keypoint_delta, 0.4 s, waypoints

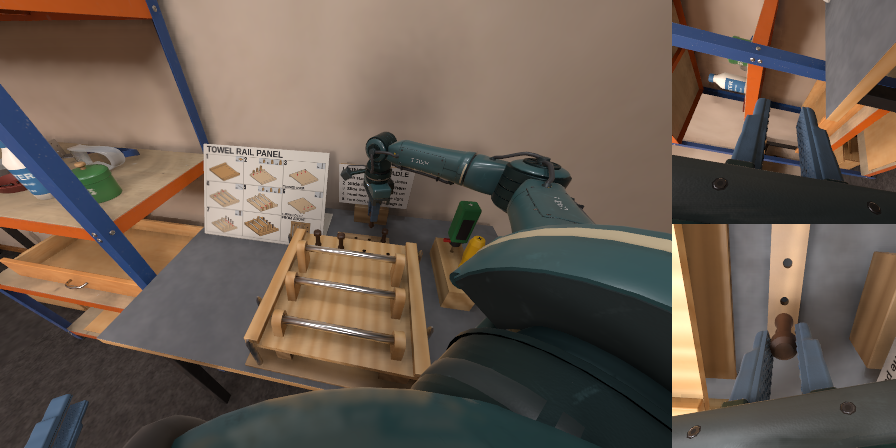R 111 421 545, 0 100 0, -13 0 99, 20. L -399 428 81, -35 1 94, 2 100 -1, 24. Base. Head -35 40. Camera 540, 0 64 77, 100 0 0

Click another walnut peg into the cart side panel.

R484446433498500520503501480 L500500500 B500500500 E501500
